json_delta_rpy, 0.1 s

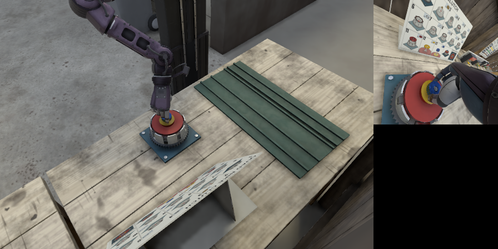R 327 -410 120, 0 0 -100, 71 -70 0, 15, tips 9 20 104, 15 59 105, 5 38 53, -9 35 48, -18 34 43. Base. Camera 842 -695 792, -51 36 -78, 63 78 -5

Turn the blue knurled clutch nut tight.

{"arm": {"position": {"x": 0.3, "y": -0.7, "z": 0.1}, "rotation": {"roll": 0.1, "pitch": -0.1, "yaw": -1.4}, "grip": 0.01}}
